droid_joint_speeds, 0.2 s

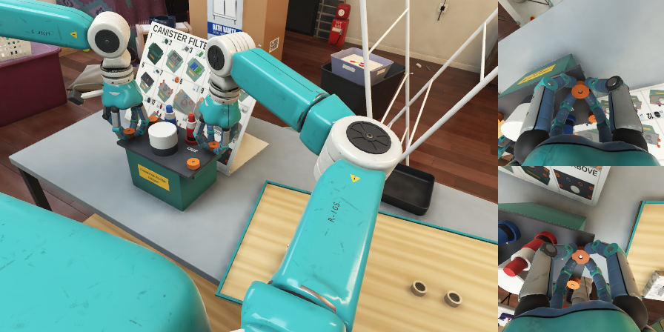R joints 97 31 -65 76 96 -90 -161, 524 -27 139, 3 17 -98, -69 -71 -15, 20, tips 0 -17 123, 16 0 122, 0 17 122, -17 0 123. L joints 114 54 -96 95 -66 79 160, 489 169 137, 0 0 -100, -19 98 0, 21, tips 0 17 122, 18 0 122, 0 -18 123, -16 0 122. Torso joints 307. Base. Camera -12 -280 566, 74 23 -63, 35 -94 6

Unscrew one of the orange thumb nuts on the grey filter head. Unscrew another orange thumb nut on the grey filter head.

[-0.01, 0.00, 0.02, -0.01, 0.02, 0.01, 0.91, 0.82, 0.000, -0.025, 0.005, 0.030, 0.005, 0.005, 0.000, 0.022, 0.007, -0.036, 0.005, 0.010, -0.08, 0.00, 0.13, -0.01, -0.07, 0.13, -0.94, 0.81, 0.000, 0.020, 0.005, 0.031, 0.000, 0.010, 0.000, -0.036, 0.010, -0.036, 0.000, 0.010, 0.000, 0.000, 0.000, 0.00]
